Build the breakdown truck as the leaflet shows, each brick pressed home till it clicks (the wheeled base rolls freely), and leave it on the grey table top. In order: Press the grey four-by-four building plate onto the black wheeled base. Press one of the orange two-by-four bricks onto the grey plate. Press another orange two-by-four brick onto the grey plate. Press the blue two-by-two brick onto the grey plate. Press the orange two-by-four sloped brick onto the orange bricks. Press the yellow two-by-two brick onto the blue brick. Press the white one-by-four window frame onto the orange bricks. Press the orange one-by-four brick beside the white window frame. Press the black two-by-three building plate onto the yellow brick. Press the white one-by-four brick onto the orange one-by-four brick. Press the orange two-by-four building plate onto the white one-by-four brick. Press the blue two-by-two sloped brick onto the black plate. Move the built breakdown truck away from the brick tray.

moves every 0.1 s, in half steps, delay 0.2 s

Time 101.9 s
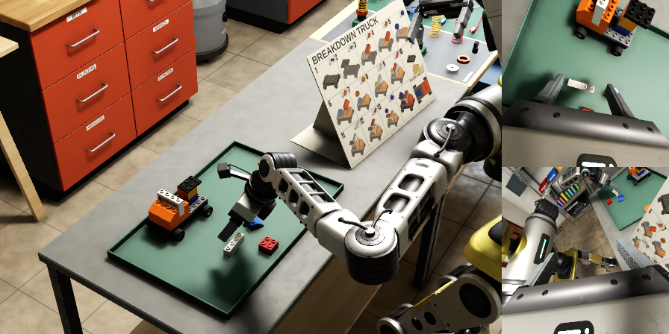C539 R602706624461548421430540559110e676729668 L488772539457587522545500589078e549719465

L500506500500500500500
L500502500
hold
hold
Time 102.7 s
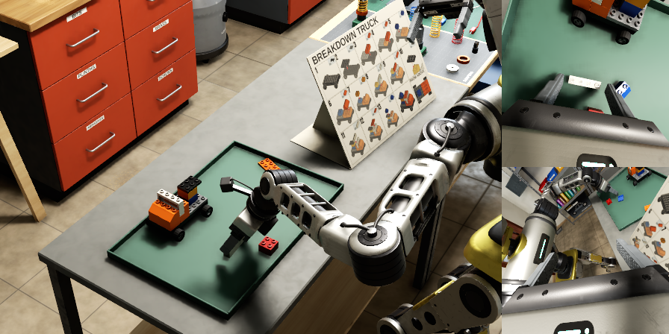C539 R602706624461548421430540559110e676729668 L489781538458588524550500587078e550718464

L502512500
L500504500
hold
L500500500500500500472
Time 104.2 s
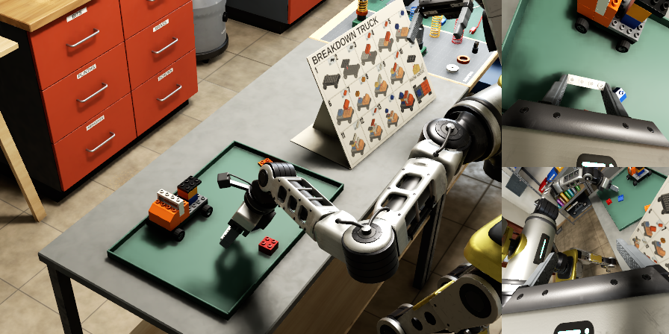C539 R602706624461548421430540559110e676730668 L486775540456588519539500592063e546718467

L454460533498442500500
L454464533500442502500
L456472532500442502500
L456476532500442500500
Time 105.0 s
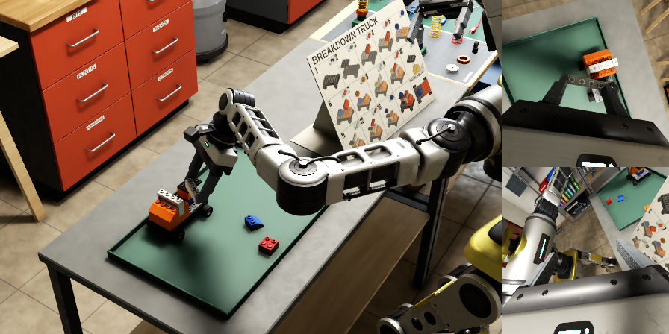C539 R602706624461548421430540559110e676730668 L467758554458588478454500589063e520708500

L470522524500458502500
L482538514500474500500
L490532506500488500500
L496518500
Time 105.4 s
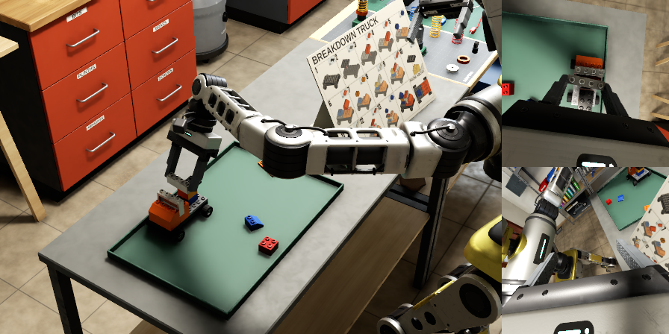C539 R602706624461548421430540559110e676730668 L459760560469588463423500564063e515706520

L500510500
L500506500
L500504500
hold
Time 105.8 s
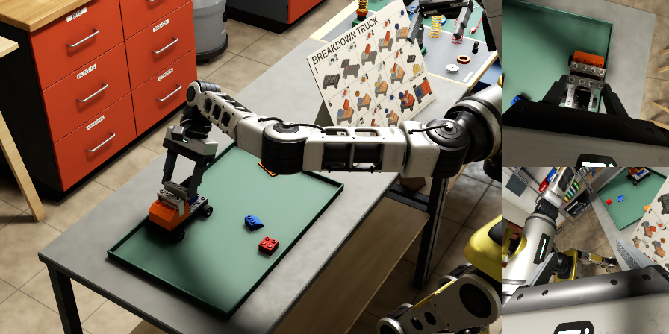C539 R602706624461548421430540559110e676730668 L458765561471588462420500560063e514708523

hold
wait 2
L496500494
L492502488500498502500
L494504490
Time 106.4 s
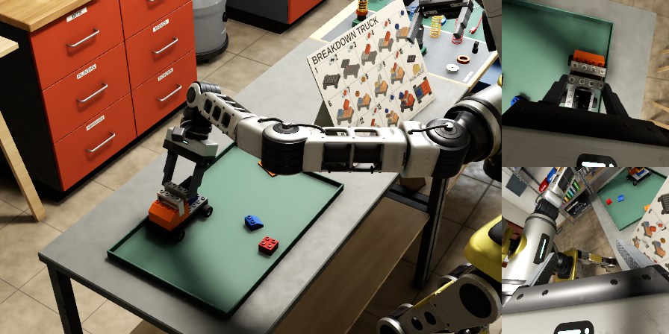C539 R602706624461548421430540559110e676730668 L458766561471588462420500560063e514708523

L496504496
L498504498
L500506500
L502510498
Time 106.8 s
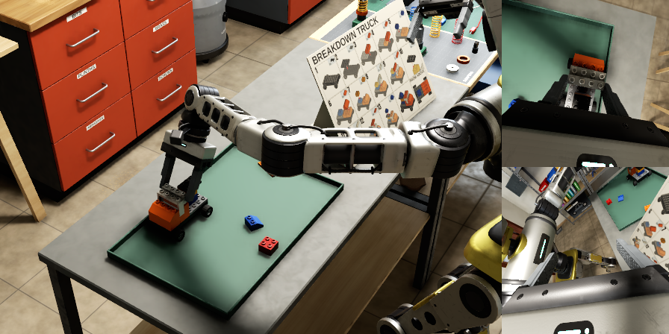C539 R602706624461548421430540559110e676730668 L457766559471587461420500559063e514708522

L502516498502500498500
L502522496502500496500
L502524494500500496500
L504524496
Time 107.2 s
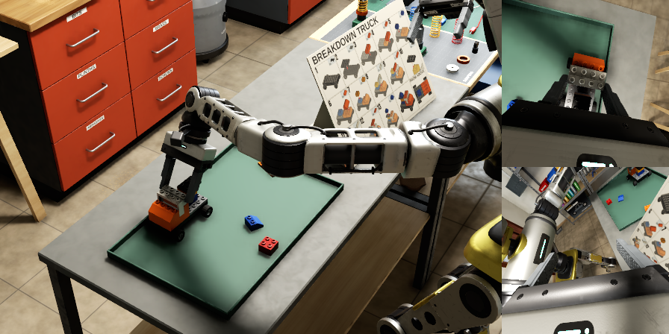C539 R603706624461548421430540559110e676730668 L457767559470588462420499560063e514709522

hold
hold
hold
L500518494
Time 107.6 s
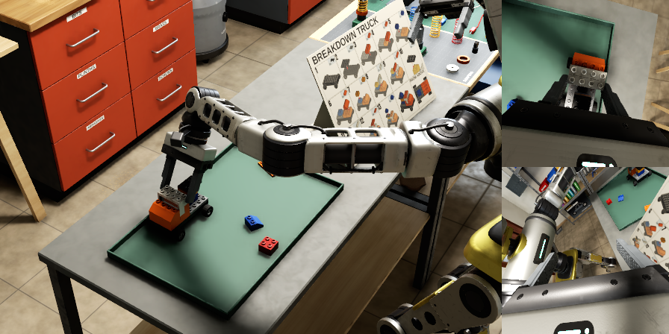C539 R603706624461548421430540559110e676730668 L457768560471588462420500560063e514709523

L500512494
L500506496500500500500
L500502498500500500511
L500500498
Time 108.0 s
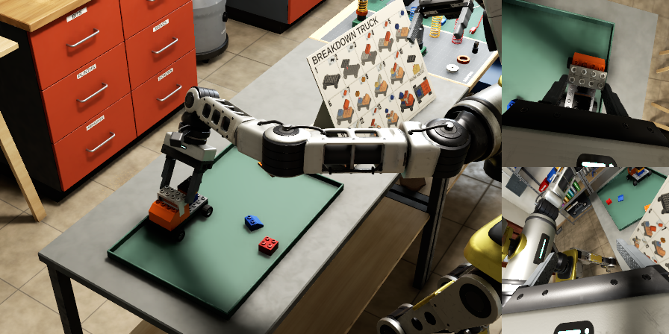C539 R603707624461548421430540559110e676730668 L457768559471588462420500560063e514709523

hold
hold
L500494502
L500470502
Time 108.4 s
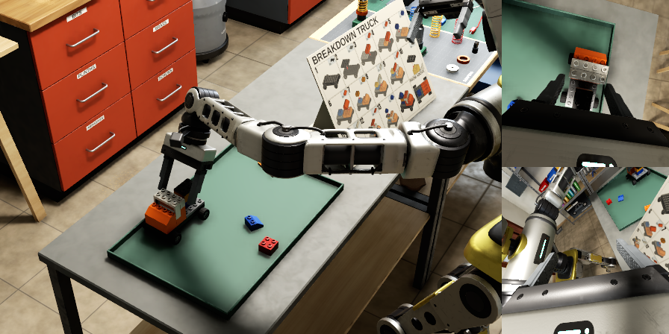C539 R602706624461548421430540559110e676730668 L457768559471588461420500560074e514709522

L504446504502500500500
L524444520504504498500
L546456541506508496500
L565480561508512492500
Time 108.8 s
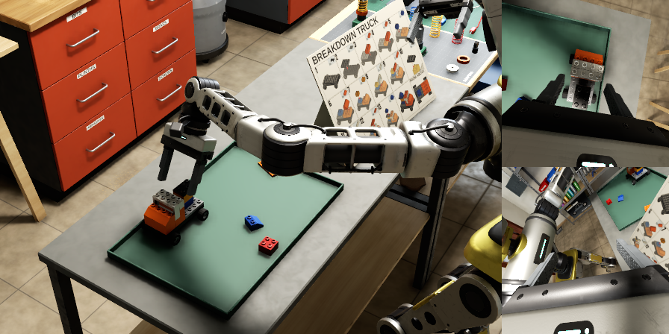C539 R602706624461548421430540559110e676730668 L458760560471588463420499560074e514707522

L575502571510514490500
L581516573510516490500e498496520
L581522573510516490497
L581526573508514490500
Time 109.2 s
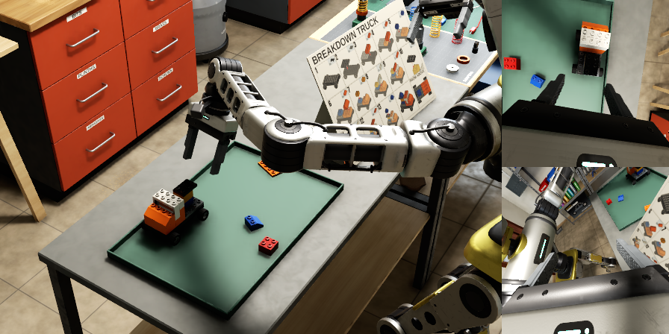C539 R602706624461548421430540559110e676730668 L472757574473592471426500568074e515705522

L581532571508514490500
L579534571510516490500
L577536569510514488500
L575542567508514488500
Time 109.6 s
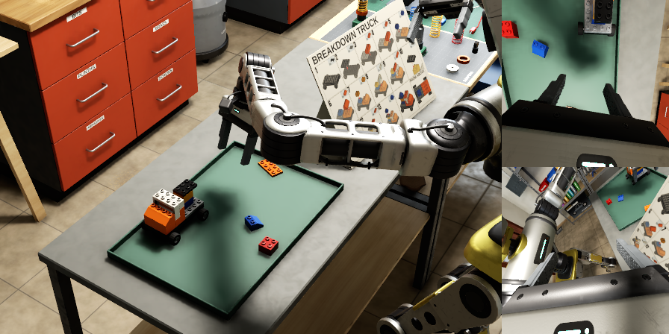C539 R602706624461548421430540559110e676730668 L490763590477595480435500576071e514706529

L569548561506514490500e505510546
L550550543506510494500e504512536
Re502498500 L532548528504506496500e502520522
L516532514
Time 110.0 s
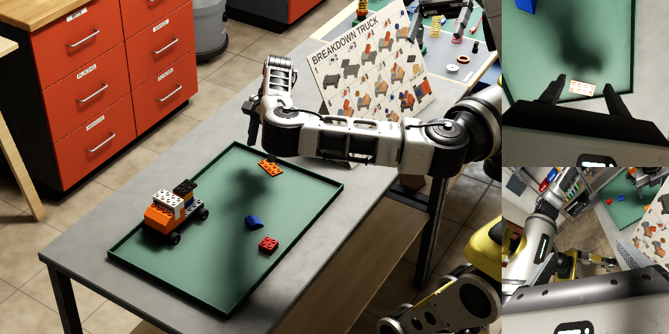C539 R602706624461548421430540559110e676729668 L506772604482598487443500582071e515709538

L504514504
hold
hold
hold
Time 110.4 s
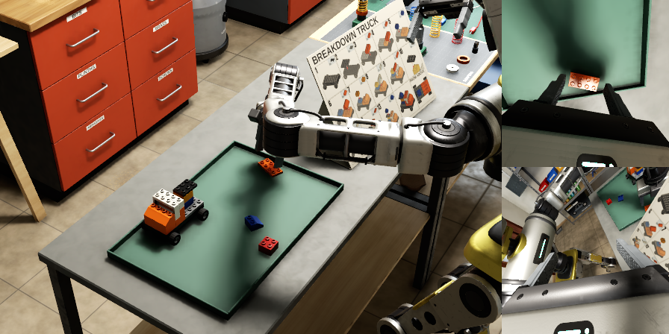C539 R602706624461548421430540559110e676729668 L509778606483598489444500583071e515712541

L500500500
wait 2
L500522500
L500540498502500498500
L500540498
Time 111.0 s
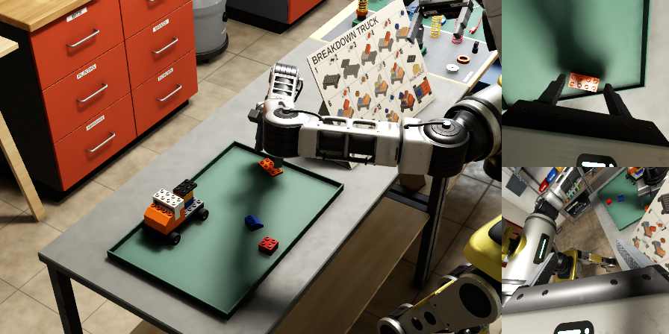C539 R602706624461548421430540559110e676729668 L509779606483598489444500583071e515712541

L500526500
L500514500
hold
hold
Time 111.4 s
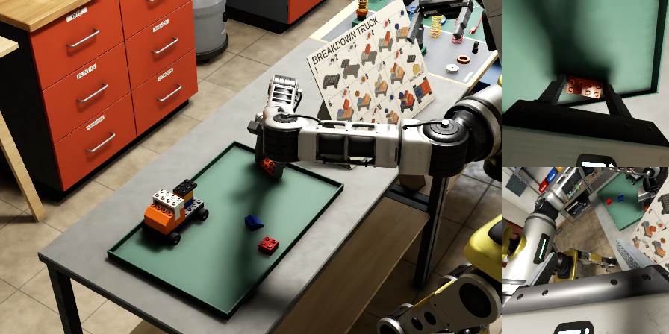C539 R602706624461548421430540559110e676729668 L509786606484598489444500583071e515715541

L500500500500500500479
hold
hold
hold
hold
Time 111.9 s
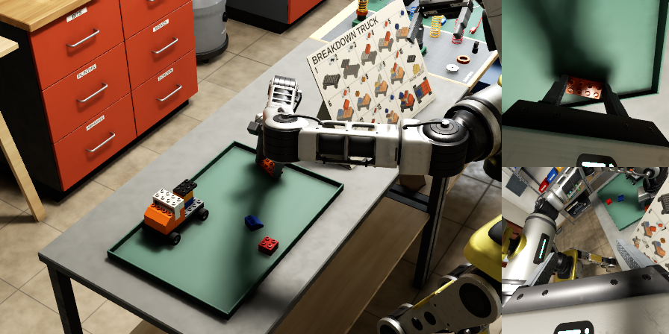C539 R602706624461548421430540559110e676729668 L508786606484598489444500583063e515715541

hold
L494472494
L482444484500498500500
L464434466500492500500
L447438451498490500500
L435444441498488500500
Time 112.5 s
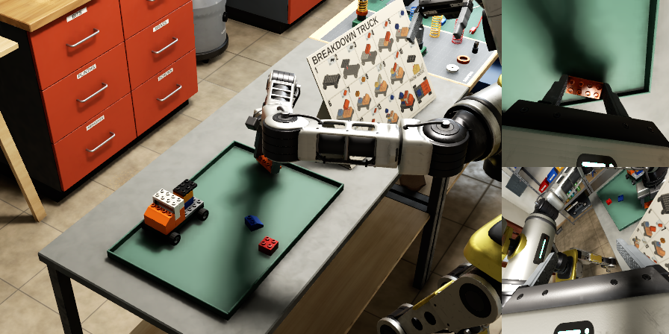C539 R602706624461548421430540559110e676729668 L507780604484598490444500583063e515713539

L429454437500488500500
L425462433500488500500
L425466431500486500500
L425470431500486502500e504486460
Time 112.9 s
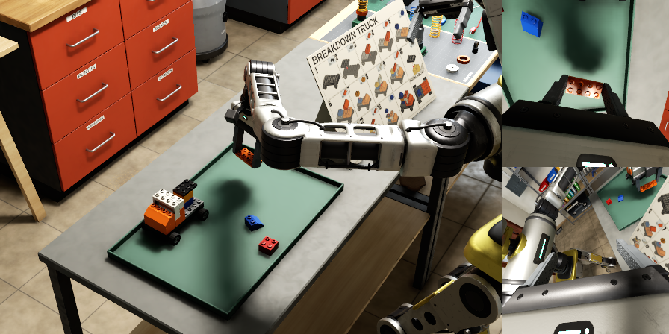C539 R602706624461548421430540559110e676729668 L493768592485598488437500578063e514709528

L423474431498486502500
L423478431498486500500
L423482429500486500500
L421486429500486502500
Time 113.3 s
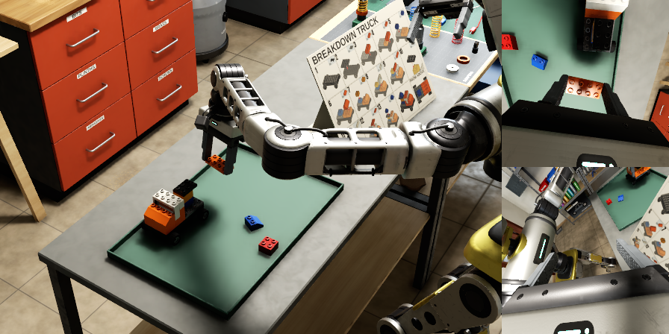C539 R602706624461548421430540559110e676729668 L477761577486598486429500571063e515707519

L425490433498488502500
L439502445498490502500
L456514461500492502500
L474516478
